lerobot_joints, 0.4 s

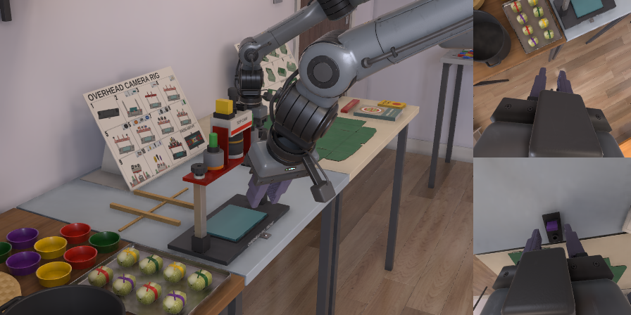R joints 64 40 -100 47 -56 3 29, 528 -448 852, 0 0 -100, 94 -33 0, 48. L joints 39 100 -67 116 -35 16 55, 376 422 1076, 33 -46 -83, -81 -58 0, 25. Torso joints 577. Base. Camera 266 1311 1480, 16 -92 -35, -99 -17 0
{"right_j1.pos": 63.9, "right_j2.pos": 40.2, "right_j3.pos": -100.3, "right_j4.pos": 46.6, "right_j5.pos": -56.5, "right_j6.pos": 3.3, "right_j7.pos": 28.6, "right_grip.pos": 51, "left_j1.pos": 39.4, "left_j2.pos": 100.2, "left_j3.pos": -67.1, "left_j4.pos": 116.3, "left_j5.pos": -34.6, "left_j6.pos": 16.2, "left_j7.pos": 55.2, "left_grip.pos": 27, "t1.pos": 577.2, "forward.pos": 0.0, "left.pos": 0.0, "turn_left.pos": 0.0}

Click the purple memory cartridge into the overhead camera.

{"right_j1.pos": 60.8, "right_j2.pos": 35.2, "right_j3.pos": -101.4, "right_j4.pos": 37.0, "right_j5.pos": -53.6, "right_j6.pos": 6.6, "right_j7.pos": 26.0, "right_grip.pos": 51, "left_j1.pos": 39.4, "left_j2.pos": 100.2, "left_j3.pos": -67.0, "left_j4.pos": 116.3, "left_j5.pos": -34.6, "left_j6.pos": 16.1, "left_j7.pos": 55.2, "left_grip.pos": 27, "t1.pos": 577.2, "forward.pos": 0.2, "left.pos": -0.3, "turn_left.pos": 0.0}
